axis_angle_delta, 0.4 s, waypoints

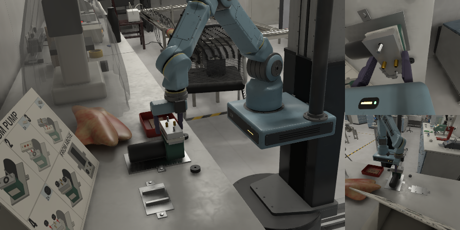R 513 316 98, 0 0 -100, -100 1 0, 60. Camera 754 1292 570, -21 -89 -40, -96 26 -8

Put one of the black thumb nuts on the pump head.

position: -0.4 0.0 0.6; rotation: -0.68 0.70 -0.20 0.2; gripper: 5.9
